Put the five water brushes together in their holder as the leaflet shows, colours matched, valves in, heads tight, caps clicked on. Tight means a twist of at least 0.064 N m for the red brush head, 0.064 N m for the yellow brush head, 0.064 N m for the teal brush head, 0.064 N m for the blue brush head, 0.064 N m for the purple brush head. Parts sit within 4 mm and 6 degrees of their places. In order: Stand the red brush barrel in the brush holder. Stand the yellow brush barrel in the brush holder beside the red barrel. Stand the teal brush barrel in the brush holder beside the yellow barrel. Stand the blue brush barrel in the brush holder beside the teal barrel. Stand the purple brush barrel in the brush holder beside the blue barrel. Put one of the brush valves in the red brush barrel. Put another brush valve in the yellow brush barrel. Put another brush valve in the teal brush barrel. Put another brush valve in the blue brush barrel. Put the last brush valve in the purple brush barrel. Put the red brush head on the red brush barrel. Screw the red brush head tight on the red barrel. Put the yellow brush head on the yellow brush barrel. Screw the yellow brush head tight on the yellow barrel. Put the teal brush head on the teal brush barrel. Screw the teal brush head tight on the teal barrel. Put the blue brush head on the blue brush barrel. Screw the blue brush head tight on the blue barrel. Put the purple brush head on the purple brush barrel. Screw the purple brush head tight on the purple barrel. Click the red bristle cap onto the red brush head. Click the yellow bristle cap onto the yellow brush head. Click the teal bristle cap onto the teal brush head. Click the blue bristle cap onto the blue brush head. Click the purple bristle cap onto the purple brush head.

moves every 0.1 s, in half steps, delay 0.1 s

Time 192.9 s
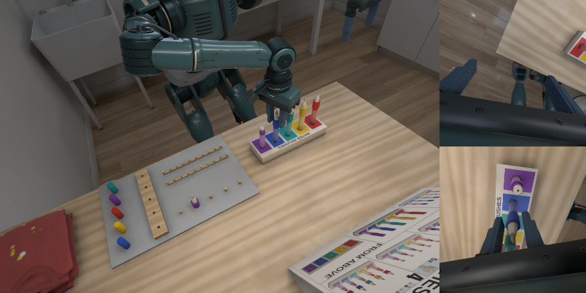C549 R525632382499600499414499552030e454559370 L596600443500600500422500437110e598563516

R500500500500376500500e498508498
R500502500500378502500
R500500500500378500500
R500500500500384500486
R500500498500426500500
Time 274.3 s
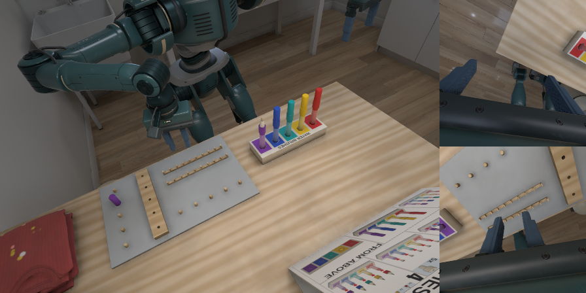C549 R453624357500600500401500486030e381570385 L596600443500600500422500437110e598563516

R396538465500514500500
R396538463500514500500
R398538463500514502500
R398538465500512502500e468528546
R398538465500512500500e474532541
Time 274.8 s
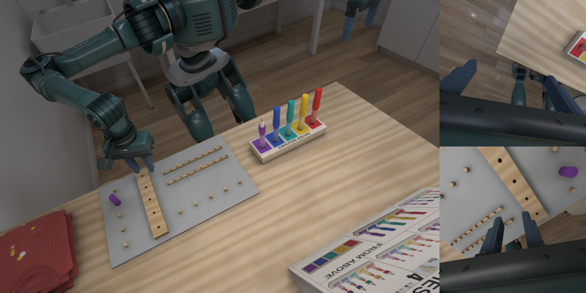C549 R425634348500600501400500498030e369579398 L596600443500600500422500437110e598563516

R400538465500512500500
R406538467500512502500
R429534476500510502500
R453528484498506500500
R478518493
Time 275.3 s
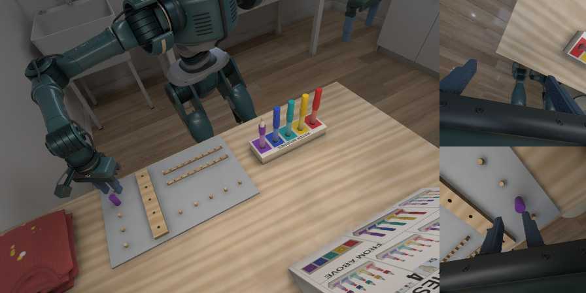C549 R403644340500600502400500508030e365582404 L596600443500600500422500437110e598563516

hold
hold
hold
hold
R502518498500502502500
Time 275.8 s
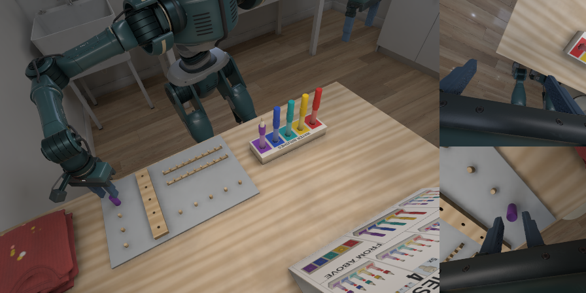C549 R401645339500600501400500508030e365582404 L596600443500600500422500437110e598563516

R502536498500502502495
R502542500
R500536500
R500520500
hold
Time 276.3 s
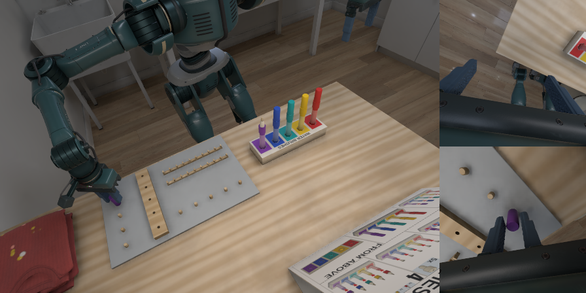C549 R401653339499600501400499509025e366581403 L596600443500600500422500437110e598563516

hold
R500500500500500500484
hold
hold
hold
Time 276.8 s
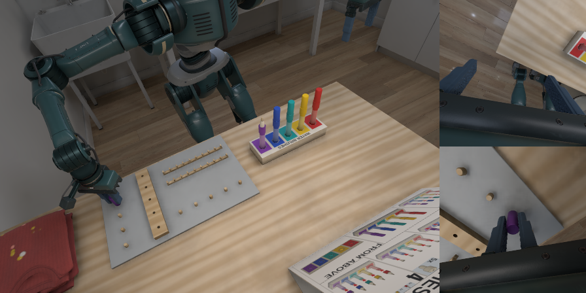C549 R401654339499600501400499509018e366581402 L596600443500600500422500437110e598563516

hold
hold
R500474500
R506448502500498500500
R541440514500494500500e500508502
R577448526500490500500
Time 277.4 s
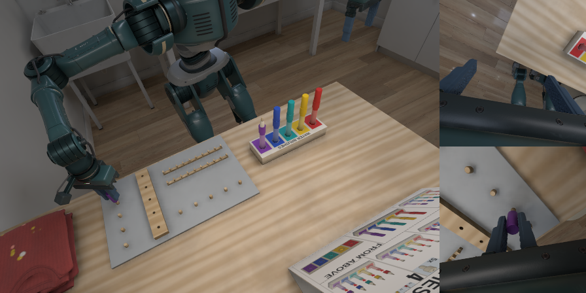C549 R404645340499600501400499508018e365582403 L596600443500600500422500437110e598563516

R600456531500486500500
R604464535502484500500
R604466535502484500500
R604468535500486500500
R606466535500486498500
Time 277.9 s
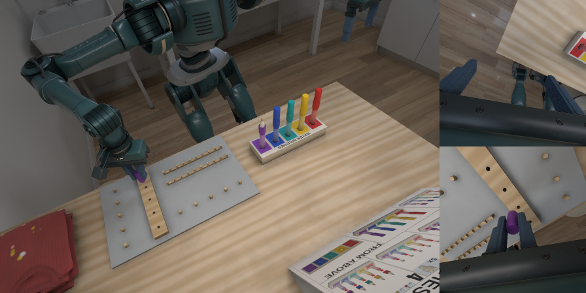C549 R431635349498600500400498494018e372576394 L596600443500600500422500437110e598563516

R606466535500486498500
R606466535502486498500
R606468535502486500500
R604466535500484500500e571456448
R606466535500484498500e576450454
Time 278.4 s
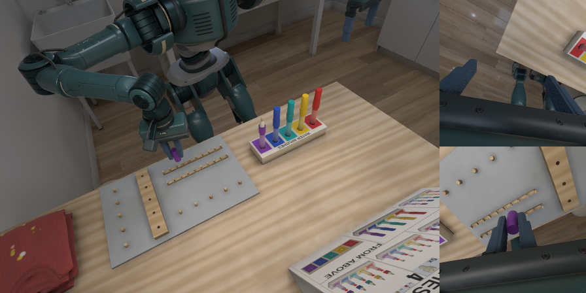C549 R459626358498600500402498481018e388567380 L596600443500600500422500437110e598563516

R604466535500486498500
R604466533500486500500
R606466533500486498500
R606466535500486498500
R604466535500486498500e599460485
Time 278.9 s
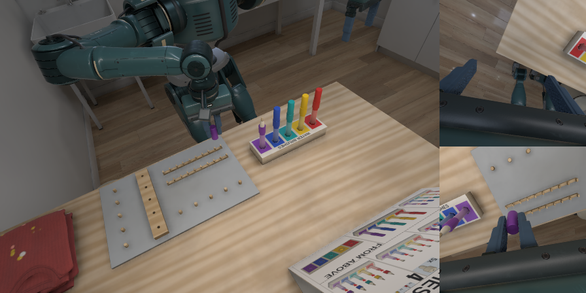C549 R487617367499600500405499469018e412556370 L596600443500600500422500437110e598563516

R604468535500486500500
R602470533500486500500
R598476533500486498500
R573492524500488498500
R547508516
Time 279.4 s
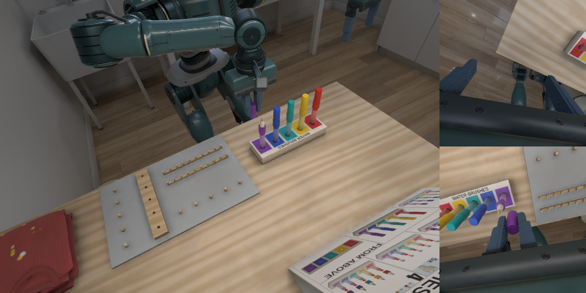C549 R512611376499600500410499457018e437549370 L596600443500600500422500437110e598563516

R522512507
hold
R500500500500498498500
hold
R500500498500500500500
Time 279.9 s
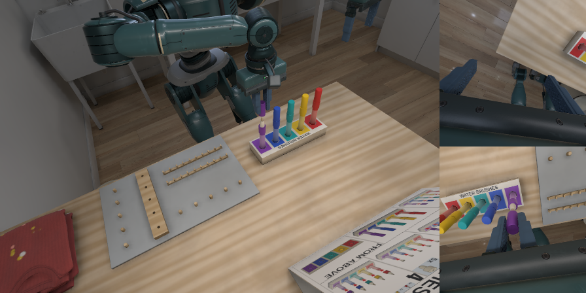C549 R515613377500600500410500456018e440550370 L596600443500600500422500437110e598563516

hold
R500500500
hold
R498506502
R498514502500500502500
R500524502
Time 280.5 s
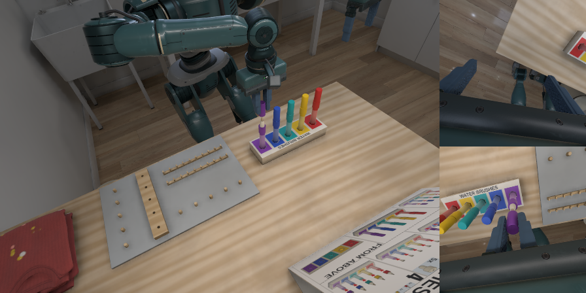C549 R514613377499600500410499456018e440551370 L596600443500600500422500437110e598563516

R502532500
R500538500
R498540500e504510498
R500538500
R502532500
